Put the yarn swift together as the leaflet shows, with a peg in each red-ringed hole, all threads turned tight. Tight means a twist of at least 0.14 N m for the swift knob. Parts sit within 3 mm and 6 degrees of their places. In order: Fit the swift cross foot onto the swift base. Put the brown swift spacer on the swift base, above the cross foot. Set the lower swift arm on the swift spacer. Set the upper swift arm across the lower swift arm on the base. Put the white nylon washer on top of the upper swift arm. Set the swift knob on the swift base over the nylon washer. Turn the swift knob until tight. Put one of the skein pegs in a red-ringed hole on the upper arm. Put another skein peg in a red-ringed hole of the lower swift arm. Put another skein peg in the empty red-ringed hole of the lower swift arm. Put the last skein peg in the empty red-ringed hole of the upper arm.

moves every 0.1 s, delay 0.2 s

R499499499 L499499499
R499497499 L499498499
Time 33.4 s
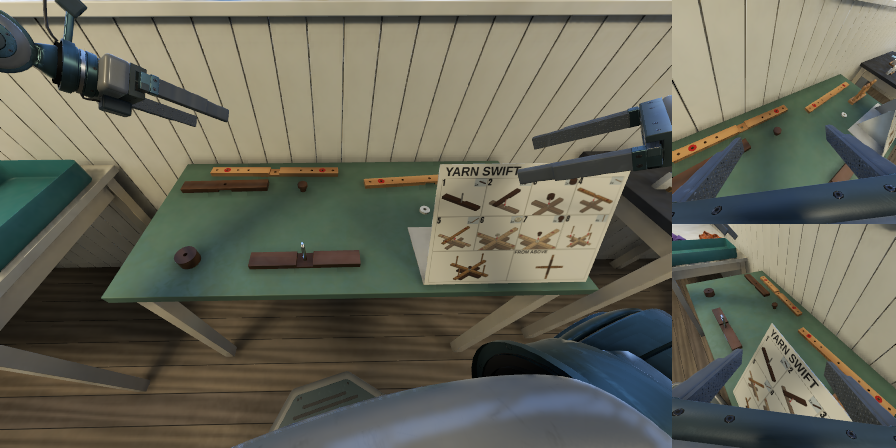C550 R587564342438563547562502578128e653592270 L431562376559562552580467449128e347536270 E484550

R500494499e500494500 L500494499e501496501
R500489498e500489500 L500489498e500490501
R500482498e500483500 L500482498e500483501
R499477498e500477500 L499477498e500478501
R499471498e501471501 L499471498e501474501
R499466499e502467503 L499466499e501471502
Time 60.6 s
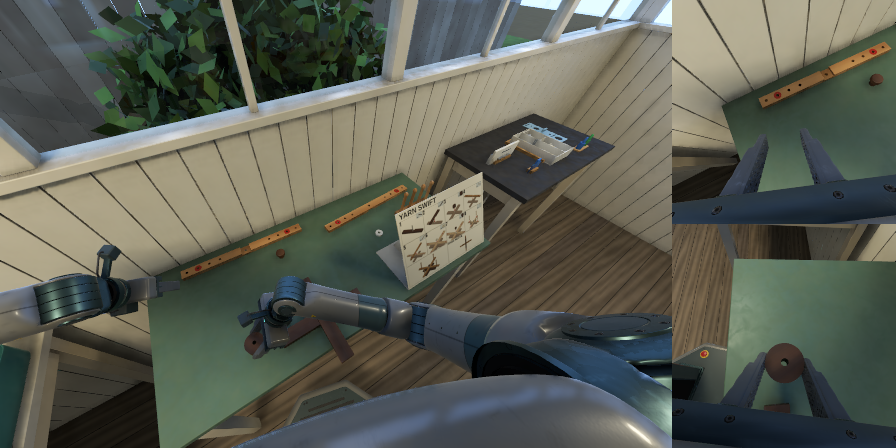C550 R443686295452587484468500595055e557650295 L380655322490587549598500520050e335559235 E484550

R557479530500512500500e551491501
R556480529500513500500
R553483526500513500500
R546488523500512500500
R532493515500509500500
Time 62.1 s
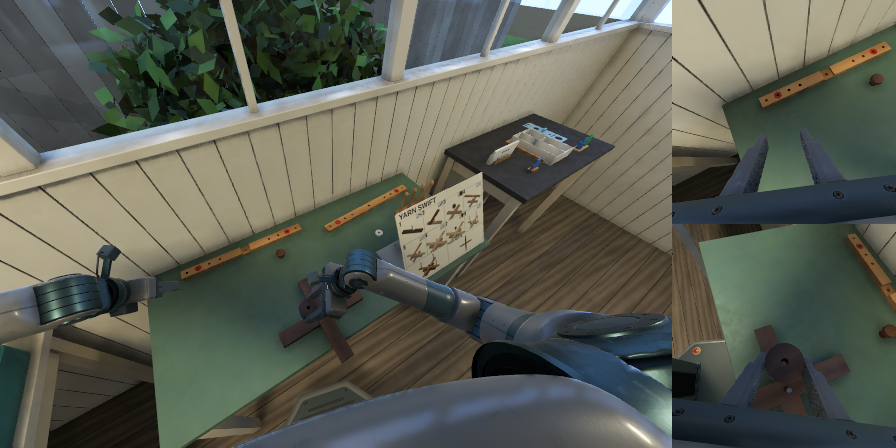C550 R480676315450587499497500600055e592643294 L380656322490587549598500521050e335559235 E484550

R520502509
R514503506
R508505503
R504508501
R502511500
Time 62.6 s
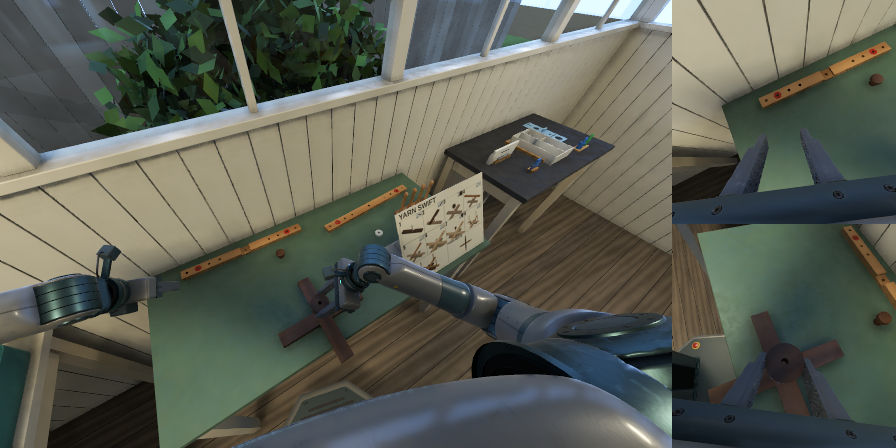C550 R487677318450587498497500600055e600640294 L380656322489587549598500520050e334559235 E484550

R501510499
hold
hold
R501500499
hold
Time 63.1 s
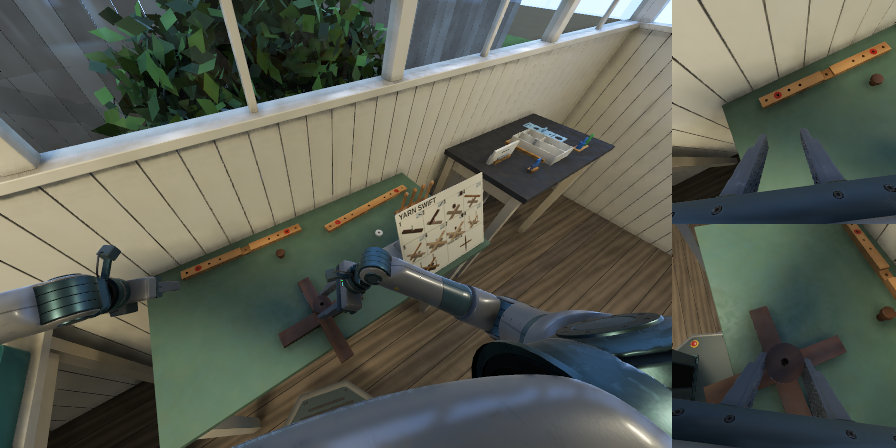C550 R488680319450587498497500600055e600640293 L380656322489587549598500520050e334559235 E484550

hold
R501501499
R500502499
R500504499
R500505499
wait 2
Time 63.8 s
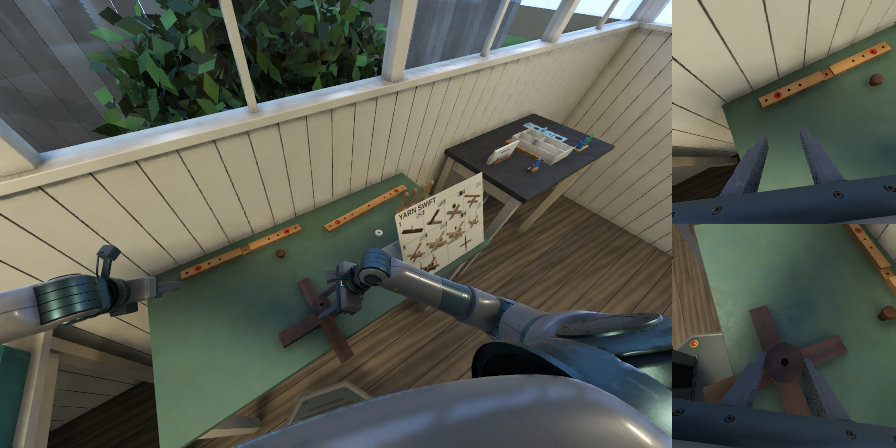C550 R488681319450587498497500600055e600641292 L380656322489587549598500520050e334559235 E484550

hold
hold
R502507500
R502515500
R502525499
R501529499
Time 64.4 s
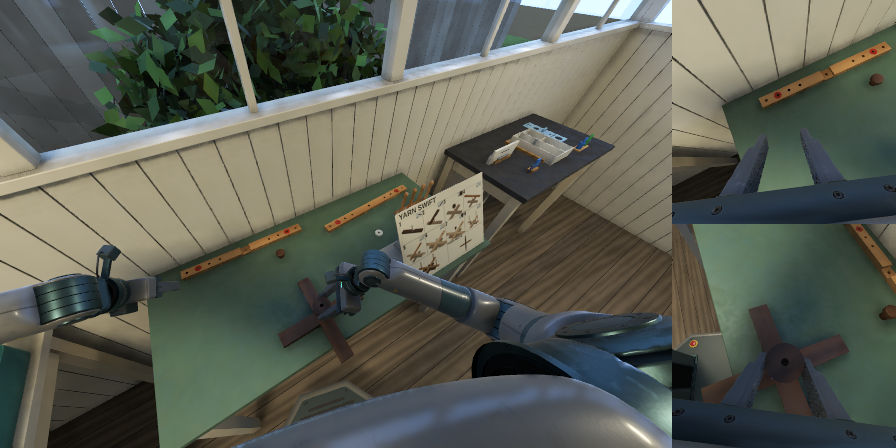C550 R488684319450587498497500600055e600641291 L380656322489587549598500520050e334559235 E484550

R501529499
R501524500
R501515500
hold
hold
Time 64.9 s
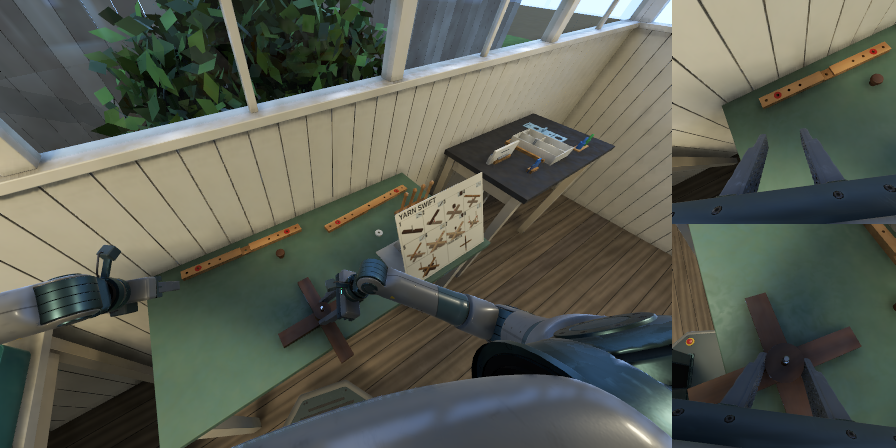C550 R488694319450587498497500600055e600642288 L380656322489587549598500520050e334559235 E484550

hold
R501501499500500500515 L504487515500506500527e501489510
R501499499 L507476530500513500500
R501490499 L508473542500519500500
R504478501 L508480545500523500500
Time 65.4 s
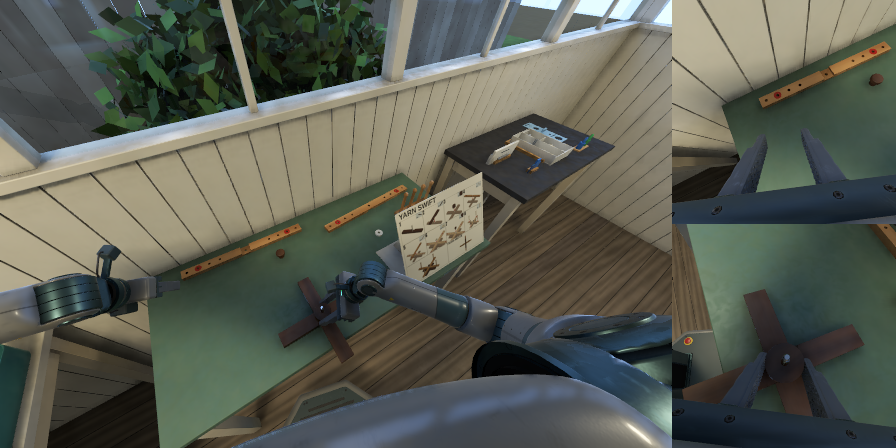C550 R488696319450587499497500600057e600643288 L380655323490587549598500519068e334559236 E484550

R515465506500503500500 L507492545500525500500
R529458511500507500500 L507501543501525500500e506496530
R542455517500510500500 L509511541501525500500e509500535
R550456520500513500480 L511518539501525500500e511505537
R554457524500514500500 L513524538501526500500e514506542
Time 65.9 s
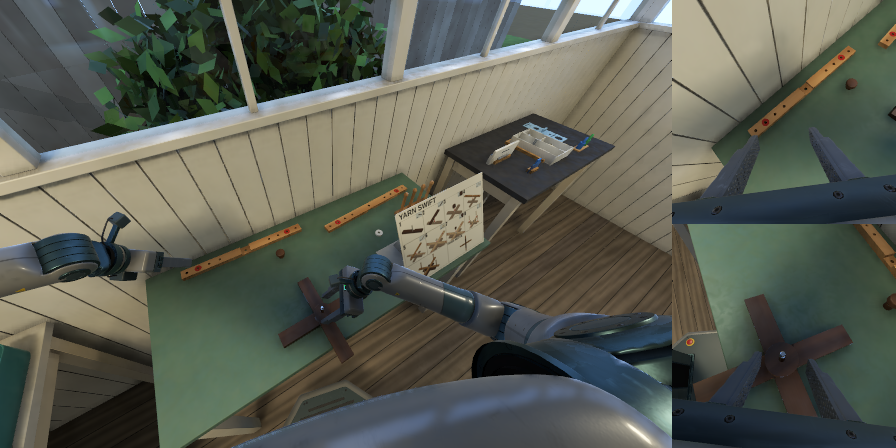C550 R492687320450587500500500600070e604640290 L383649341505587549599500488077e337552245 E484550

R555458526500516500500 L514530537501526500500e517515544
R555458528500517500500 L516535537501526500500e519525543
R555459528500518500500 L518539535501526500500e522537543
R554459529500519500500 L521544534501526500500
R554459531500520500500 L523549533501525500500
